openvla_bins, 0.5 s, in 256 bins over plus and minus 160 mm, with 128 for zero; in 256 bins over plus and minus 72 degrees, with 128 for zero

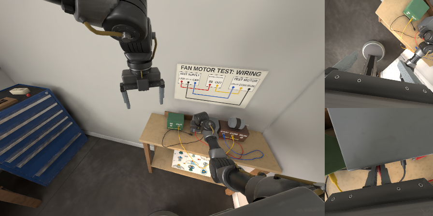R 271 185 882, 7 58 82, 96 17 -20, 11. L -64 -20 401, 0 76 65, 98 -14 17, 110. Camera 771, 0 -76 -65

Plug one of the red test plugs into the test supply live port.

128 128 128 128 128 128 0 128 128 128 128 128 128 255
